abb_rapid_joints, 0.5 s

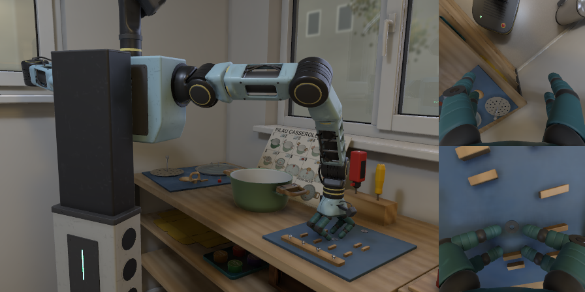R joints 30 98 -82 94 -85 38 39, 255 -557 2, 0 0 -100, -72 69 0, 27, tips 19 -21 109, 19 22 109, -19 21 109, -19 -21 109. L joints 135 80 -124 132 -78 93 158, 349 287 288, -1 0 -100, -30 95 0, 112, tips 19 66 131, 19 -66 131, -19 -66 131, -19 66 131. Torso joints 741. Base. Camera -799 -678 446, 89 42 -16, 42 -91 1
T_ROB_R: MoveAbsJ [29.6,97.9,-81.7,94.5,-84.7,38.0,38.5], vmax, fine, tool0;
T_ROB_R: g_MoveTo 26.7;
T_ROB_R: Set_thumb [18.6,-21.2,109.1];
T_ROB_R: Set_index [18.6,21.6,109.0];
T_ROB_R: Set_middle [-18.6,21.5,108.9];
T_ROB_R: Set_ring [-18.6,-21.0,108.9];
T_ROB_L: MoveAbsJ [134.6,79.5,-124.0,131.5,-77.5,92.8,157.6], vmax, fine, tool0;
T_ROB_L: g_MoveTo 111.7;
T_ROB_L: Set_thumb [18.6,66.1,131.0];
T_ROB_L: Set_index [18.6,-66.1,131.0];
T_ROB_L: Set_middle [-18.6,-66.1,131.0];
T_ROB_L: Set_ring [-18.6,66.1,131.0];
Set_torso [741.1];
Set_base [0.0,0.0,0.0];

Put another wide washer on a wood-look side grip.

T_ROB_R: MoveAbsJ [29.5,97.5,-81.9,94.0,-84.5,37.8,38.3], vmax, fine, tool0;
T_ROB_R: g_MoveTo 8.5;
T_ROB_R: Set_thumb [18.6,-11.1,108.6];
T_ROB_R: Set_index [18.6,13.0,108.8];
T_ROB_R: Set_middle [-18.6,17.2,109.6];
T_ROB_R: Set_ring [-18.6,-12.6,108.7];
T_ROB_L: MoveAbsJ [134.6,79.3,-123.9,131.4,-77.4,92.8,157.7], vmax, fine, tool0;
Set_base [0.0,0.1,0.0];
